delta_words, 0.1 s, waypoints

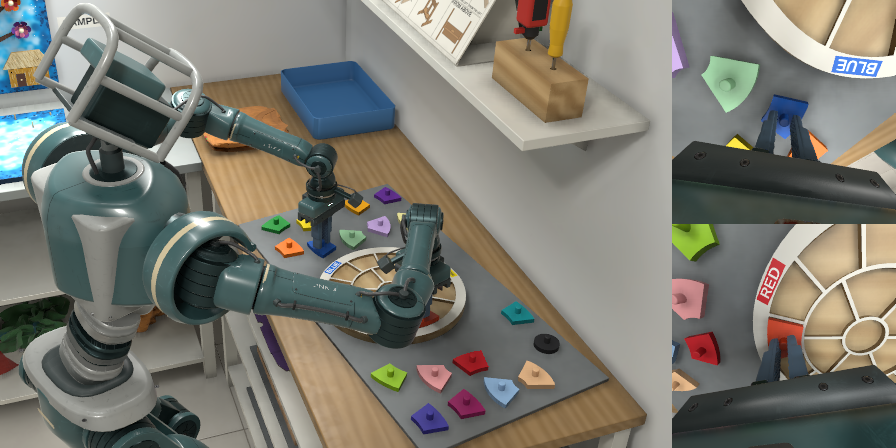R 186 1125 1401, 3 100 -6, -63 6 77, 11. L -19 1145 1673, 0 100 0, -63 0 -78, 19. Base. Camera 1179, 1 55 84, 100 -1 0

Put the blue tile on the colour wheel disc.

R down 5 near 1 tipaway 3 tipleft 2 close 11 L right 0 tipaway 0 close 19 B500500500
